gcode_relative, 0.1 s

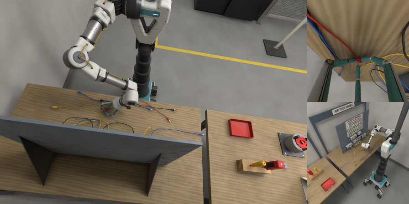R 447 -219 816, 3 -64 -77, 88 -34 32, 22, tips 0 -15 199, 16 9 198, -16 10 199. Base. Camera 911 23 1964, -45 7 -89, -10 99 13

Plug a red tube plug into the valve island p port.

G91 G1 X0.0 Y0.0 Z0.0 A0.0 B0.0 C0.0 S25.4
M100 (index) 0.7 -0.3 1.0
